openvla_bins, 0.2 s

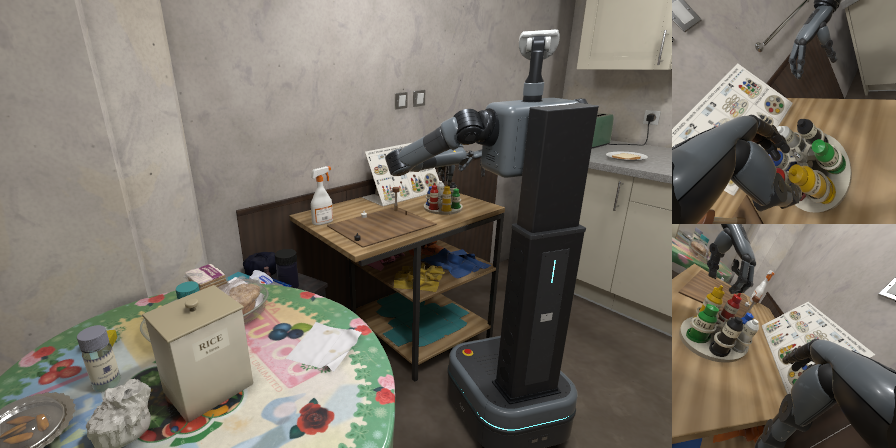R 721 -278 2288, -24 90 37, -97 -24 -3, 96, tips 17 -13 122, 29 106 123, 6 107 125, -18 107 121. L 532 -206 2066, 4 92 39, 2 39 -92, 46, tips 16 -15 124, 26 -78 125, 6 -77 125, -13 -40 66. Base. Camera 762, -5 -93 -37

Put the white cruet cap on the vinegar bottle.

128 128 128 128 128 128 254 128 128 128 128 128 128 128 128 128 128 128 128 100 121 124 128 122 125 121 128 128 128 128 128 128 128 128 128 128 128 128 128 128 128
